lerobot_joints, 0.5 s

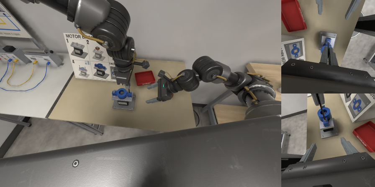R joints 50 46 -56 139 -63 -19 -93, 387 -96 993, 18 71 -68, 97 -25 0, 80. L joints 126 -4 -122 113 -46 21 -84, 418 11 1057, -1 1 -100, -95 32 1, 5. Torso joints 787. Base. Head -8 59. Camera 117 -10 1467, 51 -8 -86, -15 -99 0
{"right_j1.pos": 50.2, "right_j2.pos": 46.3, "right_j3.pos": -55.9, "right_j4.pos": 138.8, "right_j5.pos": -62.8, "right_j6.pos": -18.5, "right_j7.pos": -93.3, "right_grip.pos": 73, "left_j1.pos": 125.6, "left_j2.pos": -3.8, "left_j3.pos": -121.8, "left_j4.pos": 112.9, "left_j5.pos": -46.0, "left_j6.pos": 21.3, "left_j7.pos": -83.9, "left_grip.pos": 4, "t1.pos": 786.8, "forward.pos": 0.0, "left.pos": 0.0, "turn_left.pos": 0.0, "pan.pos": -8.4, "tilt.pos": 59.0}

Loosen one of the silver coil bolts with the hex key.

{"right_j1.pos": 50.3, "right_j2.pos": 46.3, "right_j3.pos": -55.9, "right_j4.pos": 138.8, "right_j5.pos": -62.8, "right_j6.pos": -18.4, "right_j7.pos": -93.2, "right_grip.pos": 73, "left_j1.pos": 121.7, "left_j2.pos": -1.8, "left_j3.pos": -116.1, "left_j4.pos": 112.9, "left_j5.pos": -53.5, "left_j6.pos": 19.4, "left_j7.pos": -18.1, "left_grip.pos": 0, "t1.pos": 785.9, "forward.pos": 0.0, "left.pos": 0.0, "turn_left.pos": 0.0, "pan.pos": -8.4, "tilt.pos": 59.0}
